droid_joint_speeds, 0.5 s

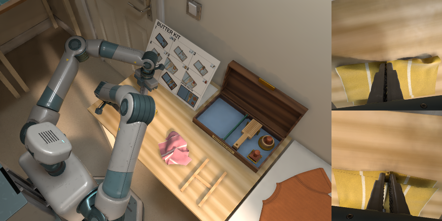R joints 137 -11 -117 108 -65 53 105, 465 141 16, 27 -1 -96, 5 100 0, 10. L joints 110 26 -107 89 -59 92 -125, 581 134 16, -27 2 -96, -6 -100 0, 3. Torso joints 452. Base. Camera 98 -557 1259, 36 38 -85, 71 -71 -2

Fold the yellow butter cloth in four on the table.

[0.04, 0.04, 0.05, -0.02, 0.05, 0.06, -0.04, 0.97, 0.04, 0.01, 0.03, 0.00, 0.04, 0.04, 0.02, 1.00, 0.000, 0.000, 0.000, 0.000]
